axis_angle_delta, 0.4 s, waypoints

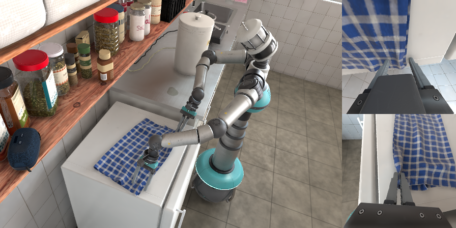R 307 317 898, 17 62 -76, 98 -20 5, 7. L 364 686 866, 10 43 -90, -99 14 -4, 56. Camera 116 1299 1926, 18 -72 -67, -93 -35 12

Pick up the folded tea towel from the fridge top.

right position: 0.0 0.0 0.0; rotation: 0.07 0.98 0.19 0.1; gripper: 0.8
left position: 0.4 0.0 -0.4; rotation: -0.58 -0.59 -0.56 0.5; gripper: 3.1
